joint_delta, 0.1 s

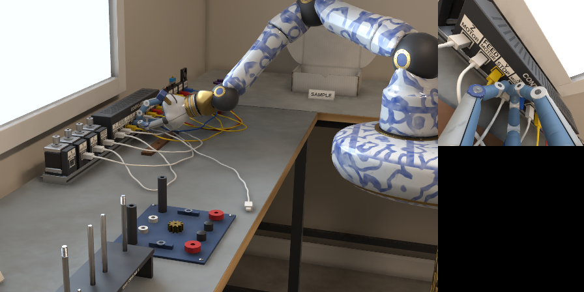R joints 41 72 43 97 -9 -42 30, 760 -71 57, 95 2 -32, 13 -94 32, 0, tips 0 -11 145, -1 -1 140, -4 10 144. Torso joints 584. Base. Camera 111 1491 527, 25 -92 -31, -96 -27 2

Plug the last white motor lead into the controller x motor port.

R503491502508504502501500t500508496i499500500m508492494 B500500500
